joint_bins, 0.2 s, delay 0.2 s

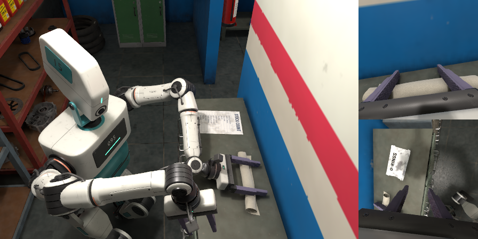R joints 134 19 -124 53 -48 89 -90, 593 -180 114, 22 11 -97, -86 -43 -25, 61. L joints 118 6 -129 85 -133 79 117, 703 133 21, 88 40 -25, 42 -91 1, 116. Torso joints 229. Base. Camera 694 -540 914, -31 65 -70, 90 43 0

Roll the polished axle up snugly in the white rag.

129 129 128 129 128 128 128 121 136 129 133 134 133 133 124 232 128 128 128 128
